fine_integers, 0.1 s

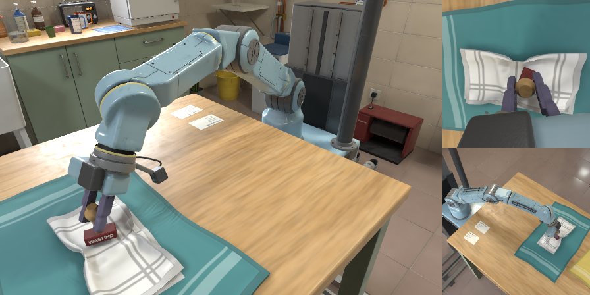R 801 200 63, 50 12 -86, 22 -98 -1, 25. Base. Camera 896 604 415, -57 -64 -52, -74 67 -2
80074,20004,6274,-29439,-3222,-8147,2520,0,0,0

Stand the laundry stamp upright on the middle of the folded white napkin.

80075,20004,5775,-29441,-3222,-8141,1688,-1,-4,0
